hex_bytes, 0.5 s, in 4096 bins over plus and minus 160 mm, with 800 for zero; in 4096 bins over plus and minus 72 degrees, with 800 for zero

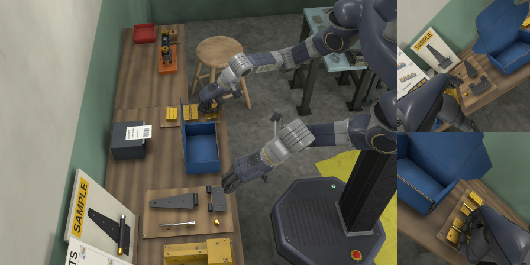R -12 1087 1020, 0 100 0, -100 0 -9, 0, tips 18 35 106, 20 53 107, 6 43 73, -10 40 65, -21 40 58. L 87 946 612, 0 100 0, 100 0 5, 96, tips 15 12 123, 21 -106 124, 4 -106 125, -13 -107 122, -28 -104 102. Base. Camera 1102, -4 76 65, 100 5 0

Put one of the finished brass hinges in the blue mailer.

7FD804700800800800FFF8028278008047DF7F58018027C68017FF7C97F880A7D1800800800800800800000800800800800800800800800800800800800800800800800800800
